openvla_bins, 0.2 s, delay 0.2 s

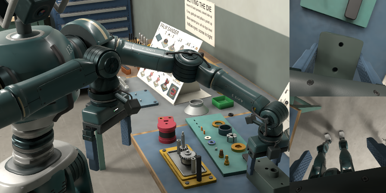R -74 121 1025, 6 92 39, -53 36 -77, 110. L 360 217 1422, -1 80 60, 96 -17 23, 72. Base. Camera 832, -6 -92 -39

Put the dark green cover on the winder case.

128 128 128 128 128 128 255 127 115 123 129 154 140 143 128 128 128
